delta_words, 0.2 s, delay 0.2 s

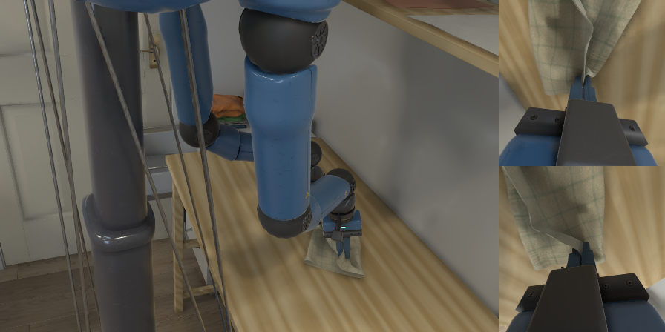R 313 850 973, 22 97 1, 97 -22 -8, 7. L 275 859 1126, 31 95 -3, -95 31 8, 6. Base. Camera 1665, 4 52 85, 100 -7 0

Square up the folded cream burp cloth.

R left 22 up 1 away 8 tipaway 2 cw 4 tipright 2 open 1 L right 12 up 2 away 17 cw 5 close 1 B500500500
